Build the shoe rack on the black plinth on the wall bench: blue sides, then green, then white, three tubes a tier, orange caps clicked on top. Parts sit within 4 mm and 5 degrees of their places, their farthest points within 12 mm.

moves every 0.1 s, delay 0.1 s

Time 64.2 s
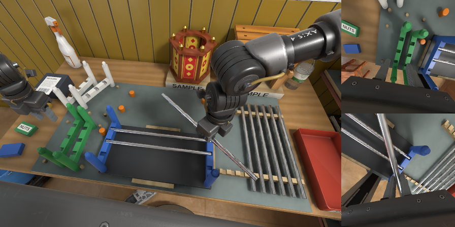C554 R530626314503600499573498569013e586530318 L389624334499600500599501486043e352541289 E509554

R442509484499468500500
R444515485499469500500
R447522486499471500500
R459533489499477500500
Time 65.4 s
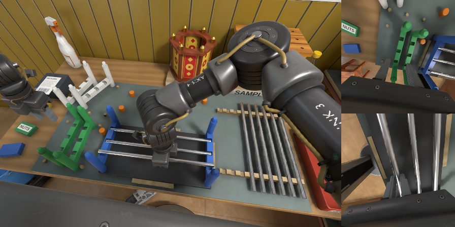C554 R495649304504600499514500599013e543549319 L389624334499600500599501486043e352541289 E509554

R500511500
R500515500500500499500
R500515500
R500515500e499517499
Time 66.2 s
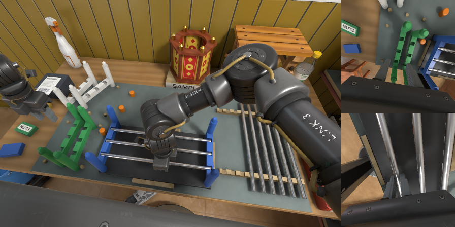C554 R495659304503600500514500599013e543559319 L389624334499600500599501486043e352541289 E509554

R500509500e505509500
R500510500e504507500
hold
hold
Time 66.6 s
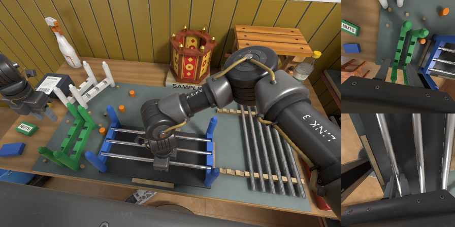C554 R495659305502600501514499599013e544561320 L389624334499600501599501486043e352541290 E509554

hold
R500506500
R500503500500500501510
R500503500499500501507
hold
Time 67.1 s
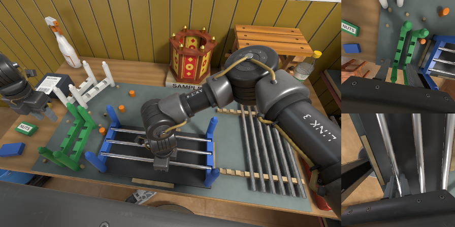C554 R495659305502600501514499599013e545561319 L389624334499600501599501486043e352541289 E509554

R501500499
R501497499 L500500499499500499500
R501489500 L500507499499500497500
R503480501500501500500 L500513499499500495500
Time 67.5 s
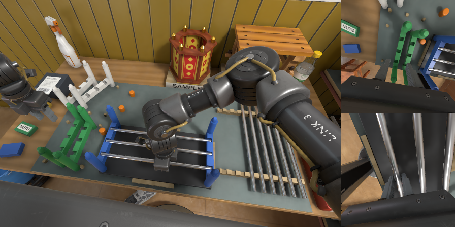C554 R495659304501600500514500599020e545561319 L389624334500600500599500486043e352541289 E509554

R513471504500506500500 L500511499
R525467506500512500500 L500504500500500498500
R542477509500519500500
R554490512501524500500
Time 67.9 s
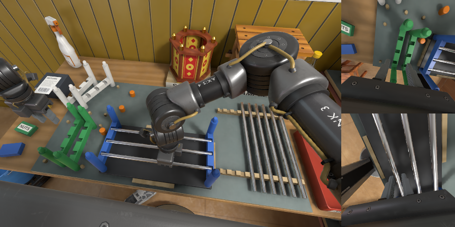C554 R501648305501600500522500598020e553553321 L390628333505600499599495486043e352543288 E509554

R559501514500526500500
R560505514500527500500
R558506513500527500500e562502492 L500500500
R558505513500527500500e559500488
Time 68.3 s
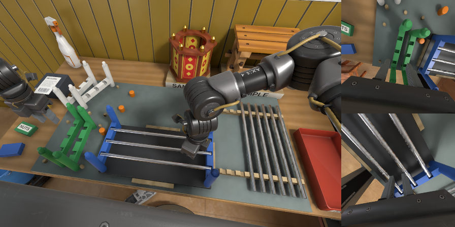C554 R524647311501600500556499583020e577552321 L389628333505600499599495486043e351543288 E509554

R559505513500528500500e559498484
R559505514500528500500e558500480
R559504514500527500500
R559505514500527500500
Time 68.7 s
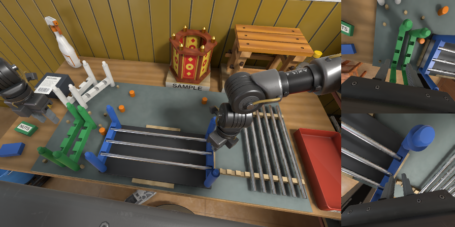C554 R548648317500600500584500554020e602552315 L390627333505600499599495486043e351543288 E509554

R559505514500527500500
R558505513500527499500
R556505513500526499500
R554505513500524500500e531499474
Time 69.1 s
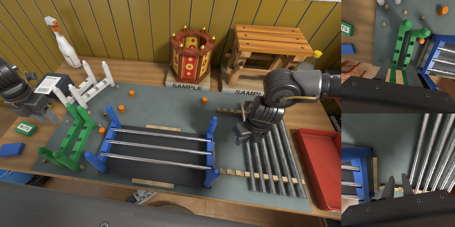C554 R573650323500600499599500517020e622553303 L389627333505600499599495486043e351543288 E509554

R542503510501519500500
R528502506501513500500
R513501503500506499500
R504500502500502499500
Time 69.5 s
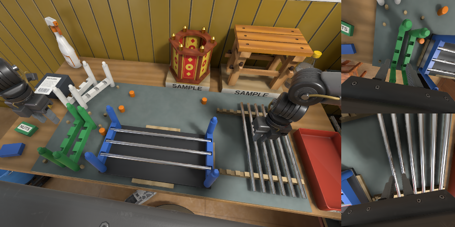C554 R591653327500600500599500488020e632553294 L389628333505600499599495486043e351543288 E509554

hold
hold
L501509499
L501520499
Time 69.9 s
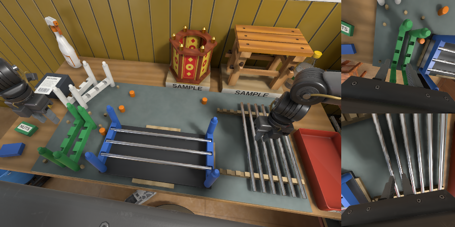C554 R592653327501600500599499486020e633553294 L390628333505600499599495486043e352543288 E509554

L500534500
L500542501
L500543500
L500540499
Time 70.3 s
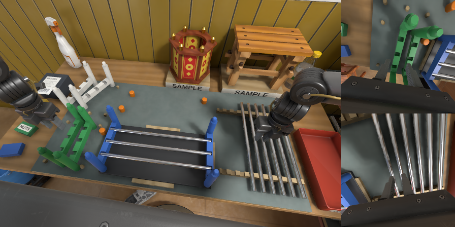C554 R592653327501600500599499487020e633553294 L390641334505600499599495486043e352547291 E509554

L501537499
L501535500
L500530500
L500523500
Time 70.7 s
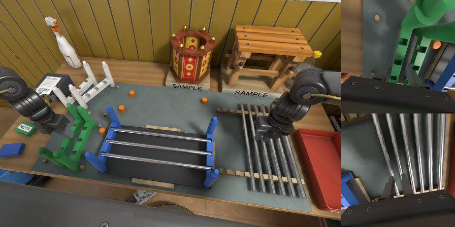C554 R592653327501600500599499487020e633553294 L390657333505600499599495486043e355553295 E509554

L500513500
hold
hold
L500499499500501500460
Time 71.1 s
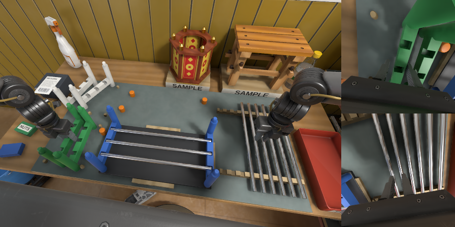C554 R592653327501600500599499487020e633553294 L390663333505600499599495486043e357555297 E509554

L500500500500500500460
L500500500500500500460
L500500500500500500462
hold
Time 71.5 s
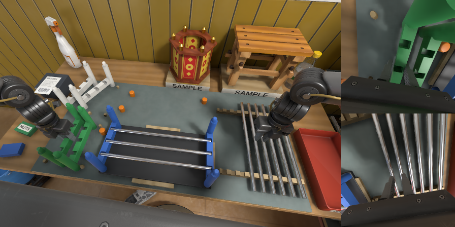C554 R592653327501600500599499487020e633553294 L390663333505600499599495486025e356555297 E509554

hold
hold
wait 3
L500489500
L500476500
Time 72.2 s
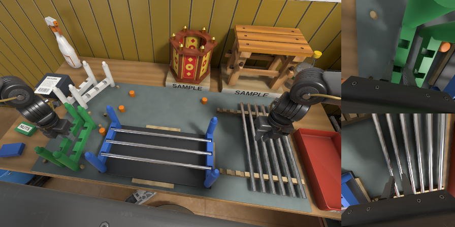C554 R592653327501600500599499487020e633553294 L390663333505600499599495486024e356555297 E509554

L500458500
L501446499
L501438499
L502437500
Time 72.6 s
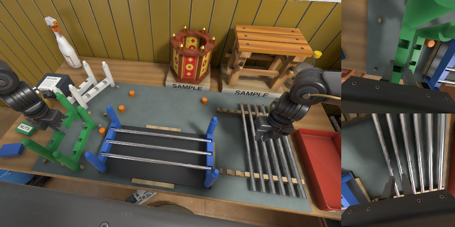C554 R592653327501600500599499487020e633553294 L390644333505600500599495486024e353550292 E509554

L509438499e498478495
L519441498e503470503
L535451496e510467514
L549464493499500501500e519465525
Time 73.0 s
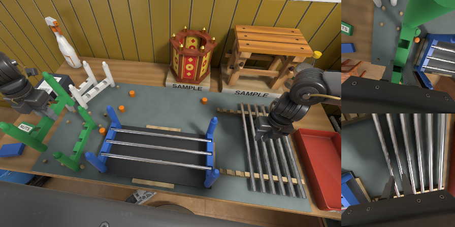C554 R592653327501600500599499487020e633553294 L395620333505600500599495486024e352541289 E509554

L559480491e527467534
L563491491500500501500e533472540
L564498491e540478544
L565499491e548481546
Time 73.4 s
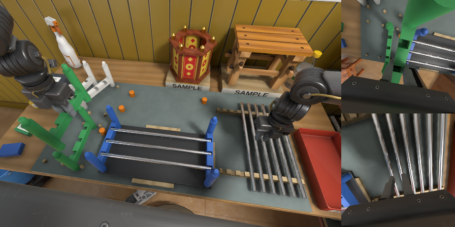C554 R592652327501600500599499487020e632553294 L419612329503600500599497486024e362527302 E509554

L565500491e554482544
L566499491499500500500
L566499490
L566499490
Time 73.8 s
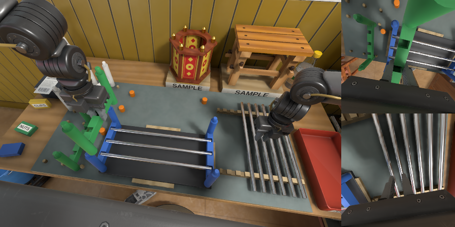C554 R592652327501600500599499487020e633553294 L446611326502600499599497486024e385519320 E509554

L564500490500500500500
L564500490e572492522
L563499491e571492514
L564499491
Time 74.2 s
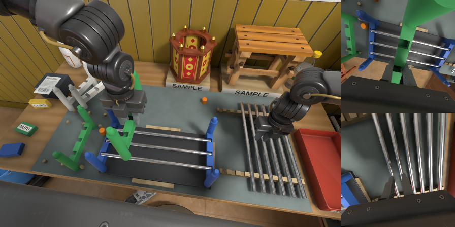C554 R592652327501600500599499487020e633553294 L473611322502600499599498486024e414516333 E509554

L564499491500500500500
L564499491
L563499491
L562499491501500500500e562500490
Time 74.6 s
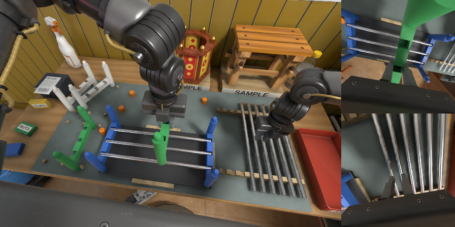C554 R592652327501600500599499487020e632553294 L500611318501600499599499486024e443515335 E509554

L562499491e562500485
L561499491500500501500e558502482
R500500499 L558500492e552507482
L552502493e546512483
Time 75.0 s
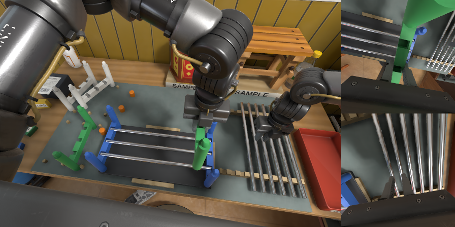C554 R592652327501600500599499487020e632553294 L526611314500600499599500486024e469516330 E509554

L535508495
L518514498
L505511501
hold
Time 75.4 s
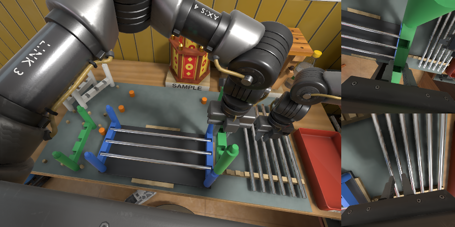C554 R592652327501600500599499487020e632553294 L539615312499600499599500486024e483521324 E509554

hold
hold
L500505500501501501500
L500511501
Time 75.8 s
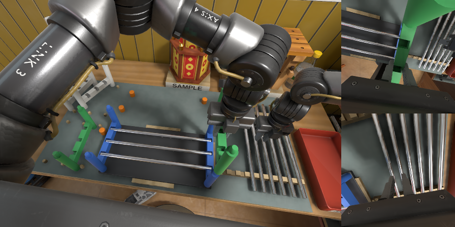C554 R592652327501600500599499487020e633553294 L539615313500600499599500486024e484522325 E509554

L499515501501500501500
L499516500
L500515499
L500516499
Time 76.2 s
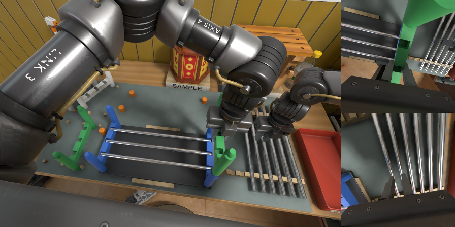C554 R592652327501600500599499487020e633553294 L540621313499600500599501486025e486525325 E509554

L500513499
hold
hold
hold
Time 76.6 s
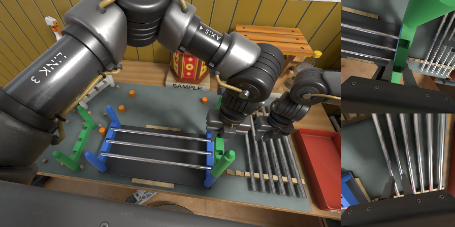C554 R592652327501600500599499487020e633553294 L540623313499600501599501486025e487527325 E509554

L500508499
L499510500
L499512500
L499514500
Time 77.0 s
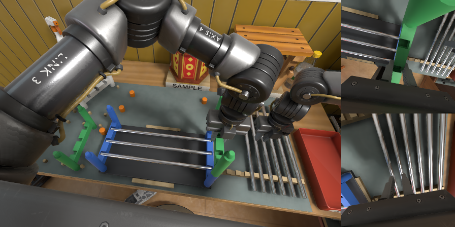C554 R592652327501600500599499487020e633553295 L540624313499600501599501486024e487528325 E509554

hold
hold
L500508499
L500503499499500501520
L500502499
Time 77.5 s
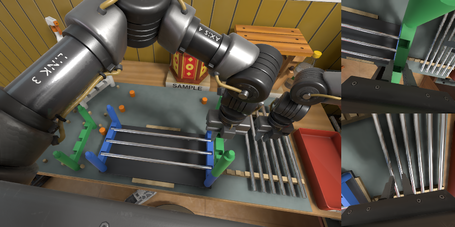C554 R592652327501600500599499487020e633553295 L540624313499600501599501486024e487528325 E509554

L499502499
hold
hold
hold
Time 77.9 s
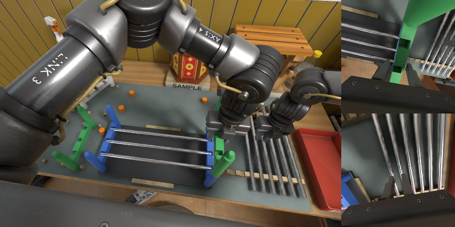C554 R592652327501600500599499487020e632553294 L540624313498600500599502486044e486528325 E509554

L500498500
L500490500
L498480500500499500500
L491471501500494500500
